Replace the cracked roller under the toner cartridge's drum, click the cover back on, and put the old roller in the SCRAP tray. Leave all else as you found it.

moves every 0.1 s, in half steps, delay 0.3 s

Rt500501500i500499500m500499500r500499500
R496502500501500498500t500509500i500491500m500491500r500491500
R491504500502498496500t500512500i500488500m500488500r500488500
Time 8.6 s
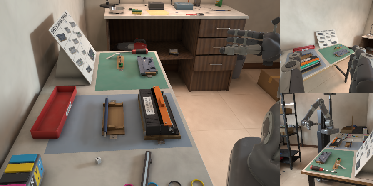C530 R583572463409509540541507591152t500408676i530590678m500590678r470590678e599492389

R481508498503494493500t500510499i500489499m500489499r500489499
R470514498503492488500t500508499i500490499m500490499r500490499
R458520496506488483500t500507500i500489500m500489500r500489500
R448526494508484477500t500507500i500488500m500488500r500488500
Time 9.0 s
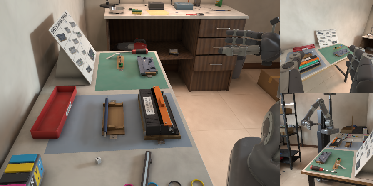C530 R581573463408512538539505592136t500419676i530578678m500578678r470578678e598492389

R445528491509482475500t500507500i500488500m500488500r500488500
R446530489511482476500t500508499i500488500m500488500r500488500
R447528487511482476500t500508499i500488500m500488500r500488500
R449528486511480474500t500509499i500488500m500488500r500488500
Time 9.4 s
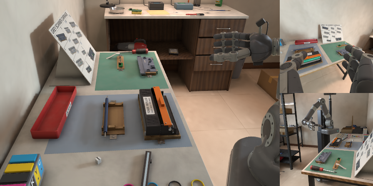C530 R570579462407524529528495596113t500427676i530564678m500564678r470564678e593491388

R450526484511480474500t500510500i500488500m500488500r500488500
R453526483512480477500t500510500i500488500m500488500r500488500
R455524482512478477500t500511500i500488500m500488500r500488500
R458522481512478477500t500511500i500488500m500488500r500488500
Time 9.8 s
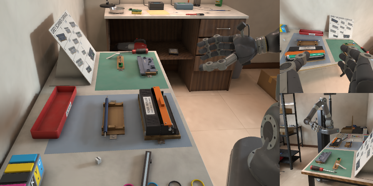C530 R559586459410539518512482598089t500437676i530549678m500549678r470549678e587489385

R461518480512478477500t500511500i500489500m500489500r500489500
R463514479514476478500t500512500i500495500m500495500r500495500
R465510480514476478500t500512500i500496500m500496500r500496500
R467506481514476478500t500512500
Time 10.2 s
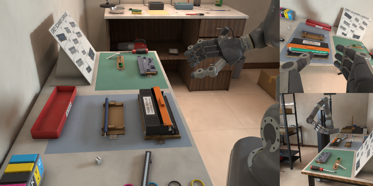C530 R550591455415552508492473596062t500449676i530535678m500535678r470535678e582487382

R468500479513474480500t500503500i500499500m500499500r500499500
R470498478513474480500t500508498i500495499m500495499r500495499
R474496480515474481500t500504500i500499500m500499500r500499500
R474494480515474481500t500504500i500501500m500501500r500501500
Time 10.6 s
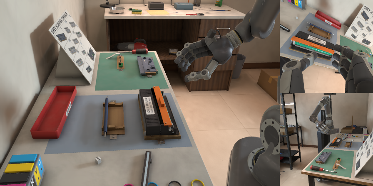C530 R542593450424565499469466589047t500461676i530531678m500531678r470531678e579485376

R476496480515472481500i500501500m500501500r500501500
R478496481514472482500t500510498i500495499m500495499r500495499
R480496482514472482500t500502500i500501500m500501500r500501500
R480494480514472482500
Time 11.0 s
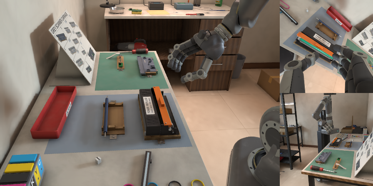C530 R537592445436576492447463576042t500465675i530530678m500530678r470530678e577483370

R482496481514472482500t500497501
R483498484514472482500
R485498485514470482500
R485500485516470483500
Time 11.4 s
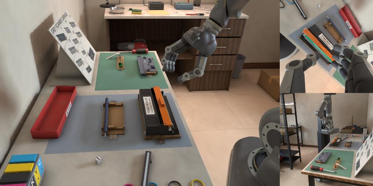C530 R533592441449585489427464558039t500468675i530530678m500530678r470530678e576482365

R486502487516470483500
R486506487514470482500
R487512490514470482500
R487520490514470484500
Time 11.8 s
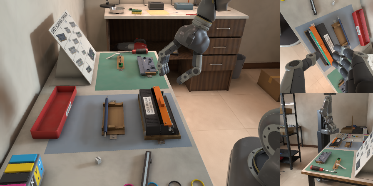C530 R530592438461591489414468538040t500467676i530531678m500531678r470531678e576481362

R488526488515468485500
R489532491515468485500
R490532493513472486500
R492530494510478487500
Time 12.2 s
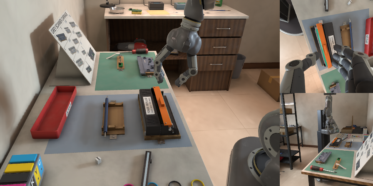C530 R527596436477597493403478510041t500467676i530531678m500531678r470531678e574481360

R495520498509484491500
R496512498506490496500
R499506497503496499500
hold
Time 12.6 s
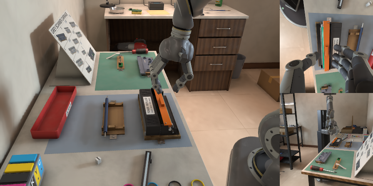C530 R526602435487599498401487491041t500467676i530531678m500531678r470531678e571481361

R498500499
hold
R500500500
hold
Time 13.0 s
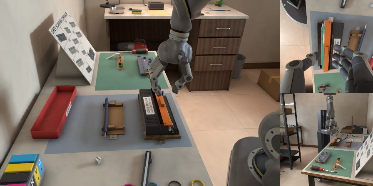C530 R526603435488599499401488489041t500467676i530531678m500531678r470531678e571481361

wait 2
R499502502t500509500i500492500m500492500r500492500
R497506503501500498500t500511500i500489500m500489500r500489500
R496508505t500511500i500489500m500489500r500489500
R494508504t500503500i500499500m500499500r500499500
R496506505t500513495i500494498m500494498r500494498
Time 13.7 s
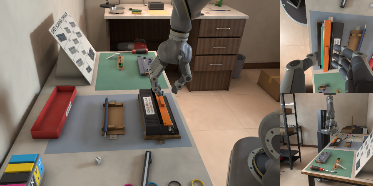C530 R525604435488599499401488489029t500473676i530525678m500525678r470525678e570481362

R496506505t500503500i500499500m500499500r500499500
R494506504t500511496i500493498m500493498r500493498
R494506504501498498500t500498502i500499501m500499501r500499501
R496508505t500503500i500498500m500498500r500498500
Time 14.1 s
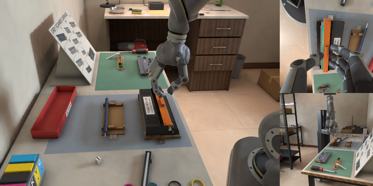C530 R524605436488599499401488489013t500483674i530519677m500519677r470519677e569482363

R496508505t500513495i500493498m500493498r500493498
R497506503t500500501i500499500m500499500r500499500
R495506502t500506498i500496499m500496499r500496499
R495508502t500491504i500503502m500503502r500503502
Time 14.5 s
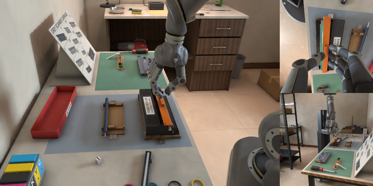C530 R523607437489599499401489489004t500487673i530515677m500515677r470515677e568483365

R496508505
R497508503
R499510502
R500510500
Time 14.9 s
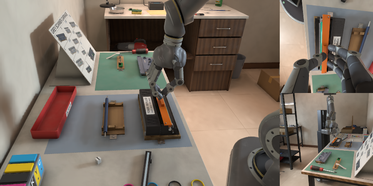C530 R522609438489599499401489488006t500485675i530515678m500515678r470515678e567483366

R500510500
R500508500
R500510500
R500512500
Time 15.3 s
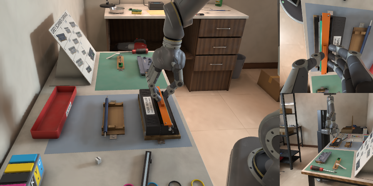C530 R522611438489599499401489488010t500482676i530516678m500516678r470516678e566484368

R500514500
R500518500
R501522498
R500520500
